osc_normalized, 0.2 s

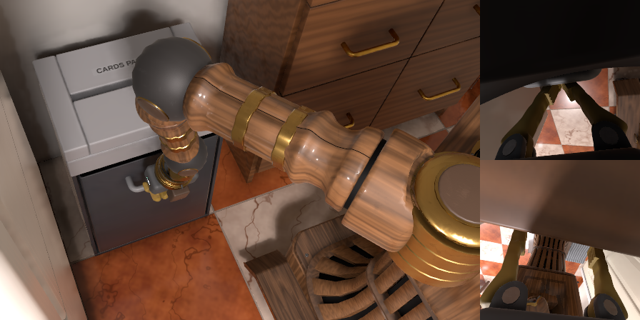R 430 13 794, 0 0 -100, 0 -100 0, 100. L 406 391 335, 20 14 -97, 4 -99 -13, 0. Camera -54 561 1340, 40 -30 -86, -41 -90 12

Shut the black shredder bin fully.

[0.000, 0.000, 0.000, 0.000, 0.000, 0.000, -1.00, 0.006, -0.003, -0.001, 0.000, 0.000, 0.000, 0.99]
